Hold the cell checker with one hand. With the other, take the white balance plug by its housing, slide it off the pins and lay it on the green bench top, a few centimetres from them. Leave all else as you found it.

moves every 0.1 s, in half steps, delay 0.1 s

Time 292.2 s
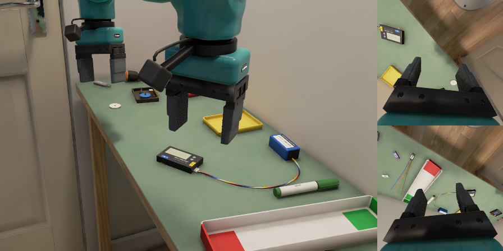C527 R502562374500600498407501538064 L451579459508595471410520538076

R507518552498462499500 L535510474482466499500
R507518550498464499500 L535508474482466499500
R507520550500464500500 L536510477482466499500
R505522549500464500500 L536510477482466499500
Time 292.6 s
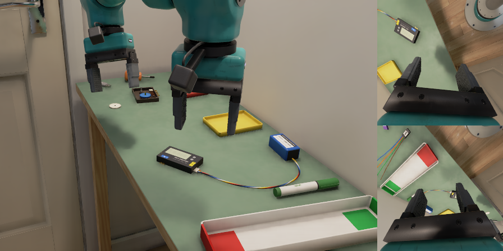C527 R504566385500600498401501511064 L459581454517591462403523511076

R504522550500464500500 L536512477482466499500
R505524549500464500500 L536512477482466499500
R506526547500464500500 L533514477482466499500
R507528545500464500500 L533514477482466499500
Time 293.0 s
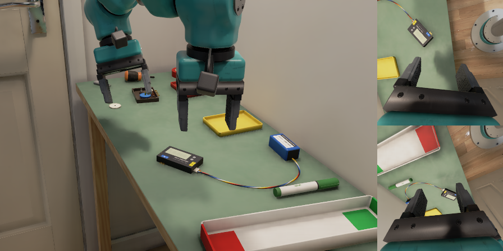C527 R505571396501600498402500482064 L467584449528585456404522482076

R507528545500464500500 L533514477482466499500
R505530544501464498500 L535516478482466499500
R505532544499464497500 L534518480482466499500
R506534542498464499500 L532520479482468499500
